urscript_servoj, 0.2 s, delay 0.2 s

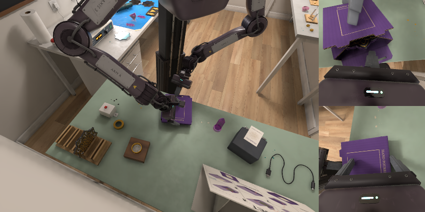R joints 13 64 -70 103 -26 -4 -130, 272 -175 56, 7 54 -84, 79 -54 -29, 108. L joints 19 18 -119 86 33 -33 -145, 149 -111 18, 34 -57 -75, -86 -51 0, 0. Torso joints 927. Base. Camera 619 -464 757, -51 26 -82, 47 88 -1
servoj([0.2281, 1.1200, -1.2297, 1.7905, -0.4603, -0.0708, -2.2752]) # right
rq_move(4) # right
servoj([0.3280, 0.3198, -2.0687, 1.5083, 0.5740, -0.5843, -2.5386]) # left
rq_move(255) # left
set_torso([0.927])
set_base([0.000, 0.000, 0.0000])

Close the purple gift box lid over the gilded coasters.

servoj([0.1974, 1.1290, -1.2415, 1.8215, -0.4013, -0.1096, -2.3024]) # right
rq_move(5) # right
servoj([0.3255, 0.3106, -2.0634, 1.4877, 0.5619, -0.5864, -2.5315]) # left
set_base([0.000, 0.000, -0.0001])
